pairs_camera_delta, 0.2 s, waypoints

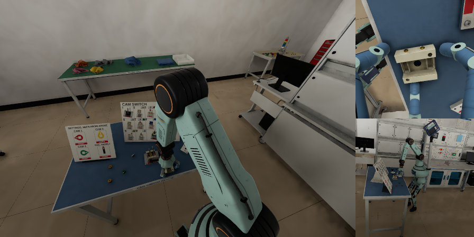R -62 311 742, 0 74 68, 38 -62 68, 84, tips 0 -50 147, 43 25 146, -43 25 147. Base. Camera 748, 0 -74 -68

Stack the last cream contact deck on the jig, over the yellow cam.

position x=+0 y=+1 z=+1 rotation rx=+0.1 ry=+0.0 rz=+0.1 grip=+1 thumb thumb_x=+0 thumb_y=+0 thumb_z=+0 index index_x=+0 index_y=+0 index_z=+0 middle middle_x=+0 middle_y=+0 middle_z=+0 | base forward=+0 left=+0 turn_left=+0.0
